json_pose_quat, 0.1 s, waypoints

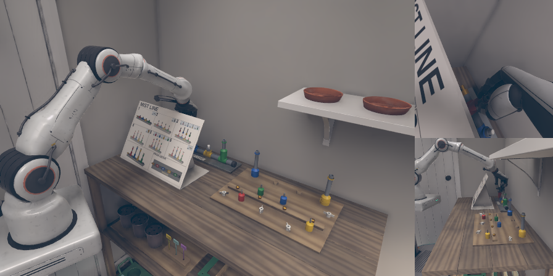R 722 376 109, -1 1 -100, 62 78 0, 8, tips 22 51 177, 34 82 178, 9 79 178, -14 57 94, -30 55 85. Base. Camera 110 -726 639, 52 74 -41, 82 -57 2
{"arm": {"position": [0.722, 0.376, 0.109], "rotation": [0.004, -0.329, -0.944, -0.002], "gripper": 0.008, "thumb": [0.022, 0.051, 0.177], "index": [0.034, 0.082, 0.178], "middle": [0.009, 0.079, 0.178], "ring": [-0.014, 0.057, 0.094], "little": [-0.030, 0.055, 0.085]}, "base": [0.000, 0.000, 0.000]}

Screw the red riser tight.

{"arm": {"rotation": [0.004, -0.340, -0.940, -0.002], "gripper": 0.000, "thumb": [0.022, 0.065, 0.172], "index": [0.033, 0.077, 0.176], "middle": [0.009, 0.073, 0.175], "ring": [-0.014, 0.057, 0.091], "little": [-0.030, 0.056, 0.084]}}
